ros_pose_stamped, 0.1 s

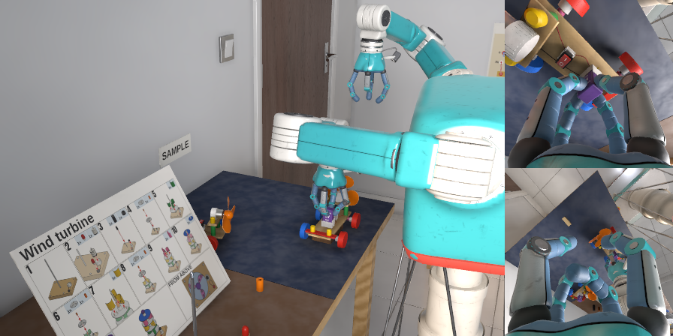R 273 -323 330, 0 1 -100, -2 100 1, 0, tips 0 -28 123, 28 0 123, 0 -17 85, -28 0 123. L 325 -111 79, 0 0 -100, -99 14 0, 19, tips 0 17 122, 12 0 122, 0 -15 122, -12 0 121. Base. Camera 89 1108 689, 32 -87 -37, -94 -34 -1
right_pose: {position: {x: 0.2727, y: -0.3231, z: 0.3303}, orientation: {x: -0.009, y: 1.000, z: 0.005, w: 0.001}}
right_gripper: {position: 0.0000}
right_thumb: {thumb_x: 0.0000, thumb_y: -0.0284, thumb_z: 0.1235}
right_index: {index_x: 0.0283, index_y: 0.0000, index_z: 0.1235}
right_middle: {middle_x: 0.0000, middle_y: -0.0172, middle_z: 0.0851}
right_ring: {ring_x: -0.0279, ring_y: 0.0000, ring_z: 0.1234}
left_pose: {position: {x: 0.3252, y: -0.1113, z: 0.0785}, orientation: {x: 0.657, y: -0.754, z: -0.002, w: 0.001}}
left_gripper: {position: 0.0192}
left_thumb: {thumb_x: 0.0000, thumb_y: 0.0175, thumb_z: 0.1216}
left_index: {index_x: 0.0116, index_y: 0.0000, index_z: 0.1220}
left_middle: {middle_x: 0.0000, middle_y: -0.0151, middle_z: 0.1218}
left_ring: {ring_x: -0.0121, ring_y: 0.0000, ring_z: 0.1210}
base: {forward: 0.0000, left: 0.0000, turn_left: 0.000}

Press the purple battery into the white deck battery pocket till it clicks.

right_pose: {position: {x: 0.2731, y: -0.3232, z: 0.3306}, orientation: {x: -0.009, y: 1.000, z: 0.005, w: 0.001}}
right_gripper: {position: 0.0001}
right_thumb: {thumb_x: 0.0000, thumb_y: -0.0275, thumb_z: 0.1230}
right_index: {index_x: 0.0283, index_y: 0.0000, index_z: 0.1239}
right_middle: {middle_x: 0.0000, middle_y: -0.0171, middle_z: 0.0852}
right_ring: {ring_x: -0.0273, ring_y: 0.0000, ring_z: 0.1242}
left_pose: {position: {x: 0.3245, y: -0.1117, z: 0.0832}, orientation: {x: 0.657, y: -0.754, z: -0.004, w: 0.002}}
left_gripper: {position: 0.0042}
left_thumb: {thumb_x: 0.0000, thumb_y: -0.0115, thumb_z: 0.1015}
left_index: {index_x: -0.0263, index_y: 0.0000, index_z: 0.0853}
left_middle: {middle_x: 0.0000, middle_y: 0.0248, middle_z: 0.0861}
left_ring: {ring_x: 0.0247, ring_y: 0.0000, ring_z: 0.0868}
base: {forward: 0.0001, left: 0.0000, turn_left: 0.000}
